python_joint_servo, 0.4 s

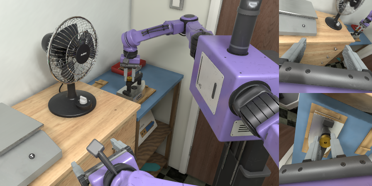R joints 84 101 89 127 -62 -101 157, 354 -415 139, 0 0 -100, 99 -15 0, 27. L joints 135 88 47 103 -6 -67 138, 511 301 321, 35 -87 -36, -87 -44 22, 94. Torso joints 814. Base. Camera 495 757 775, -14 -84 -52, -99 13 5
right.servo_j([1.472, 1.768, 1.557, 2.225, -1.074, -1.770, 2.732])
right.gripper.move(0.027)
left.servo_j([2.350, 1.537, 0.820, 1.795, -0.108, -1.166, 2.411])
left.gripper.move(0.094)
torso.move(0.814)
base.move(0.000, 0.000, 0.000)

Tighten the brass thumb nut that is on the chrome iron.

right.servo_j([1.477, 1.767, 1.548, 2.224, -1.077, -1.768, 2.620])
right.gripper.move(0.042)
